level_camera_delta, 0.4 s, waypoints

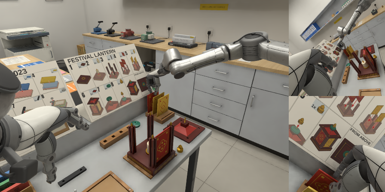R 41 451 948, 0 100 0, -72 0 69, 4, tips 16 36 134, 17 65 136, 7 47 80, -11 43 71. L -165 280 313, 8 94 33, -22 34 -91, 104, tips 9 10 133, 25 -112 135, 6 -113 135, -11 -113 131. Base. Camera 584, -1 45 89, 100 2 0

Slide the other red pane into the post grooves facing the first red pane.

R500502500500500500498t500502500i500498500m500500500r500500499 L500500500t500500500m500500500r500500500 B500500500
